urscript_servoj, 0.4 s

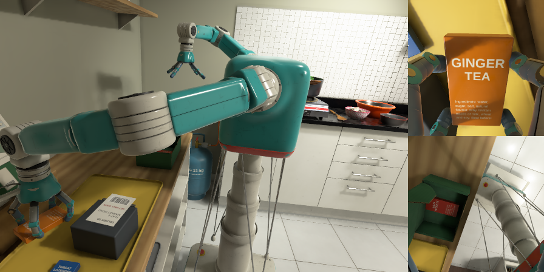R joints 105 72 -77 122 -64 89 92, 351 -220 1142, -1 0 -100, -94 35 0, 126, tips 0 -105 99, 104 0 100, 0 104 100, -104 0 100. L joints 57 72 -69 73 -89 73 40, 491 508 880, 0 0 -100, 89 46 0, 79, tips 0 48 123, 43 0 123, 0 -44 123, -46 0 123. Torso joints 480. Base. Camera 59 871 1303, 15 -92 -37, -98 -19 7
servoj([1.8372, 1.2610, -1.3519, 2.1369, -1.1109, 1.5601, 1.6126]) # right
rq_move(0) # right
set_thumb([0.000, -0.105, 0.099]) # right
set_index([0.104, 0.000, 0.100]) # right
set_middle([0.000, 0.104, 0.100]) # right
set_ring([-0.104, 0.000, 0.100]) # right
servoj([0.9970, 1.2533, -1.2113, 1.2710, -1.5484, 1.2772, 0.6908]) # left
rq_move(96) # left
set_thumb([0.000, 0.048, 0.123]) # left
set_index([0.043, 0.000, 0.123]) # left
set_middle([0.000, -0.044, 0.123]) # left
set_ring([-0.046, 0.000, 0.123]) # left
set_torso([0.480])
set_base([0.000, 0.000, 0.0000])

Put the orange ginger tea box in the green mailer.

set_index([0.105, 0.000, 0.099]) # right
set_middle([0.000, 0.106, 0.099]) # right
set_ring([-0.105, 0.000, 0.099]) # right
servoj([1.0563, 1.3088, -1.1851, 1.3194, -1.5213, 1.3652, 0.7023]) # left
rq_move(126) # left
set_thumb([0.000, 0.040, 0.123]) # left
set_index([0.030, 0.000, 0.122]) # left
set_middle([0.000, -0.028, 0.120]) # left
set_ring([-0.028, 0.000, 0.120]) # left
set_base([0.000, 0.000, 0.0002])
